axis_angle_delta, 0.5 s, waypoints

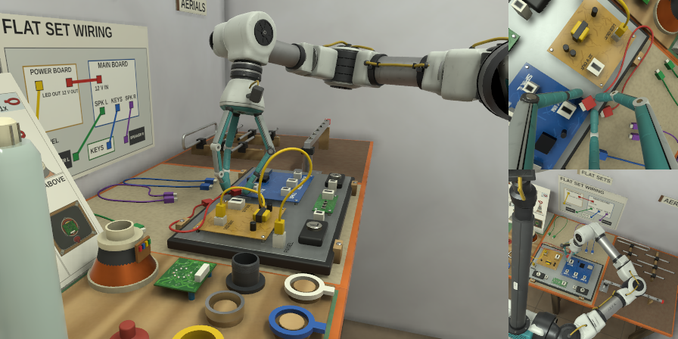R 600 -1 787, 2 28 -96, 99 12 6, 29, tips 0 -27 199, 9 6 199, -20 14 199. Base. Camera 315 671 1042, 32 -90 -29, -94 -34 1

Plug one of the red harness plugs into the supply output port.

position: -0.1 0.1 1.5; rotation: -0.27 0.33 -0.90 9.7; gripper: 3.0; thumb: 0.0 -0.2 0.0; index: 0.0 0.0 0.0; middle: 0.0 -0.1 0.0
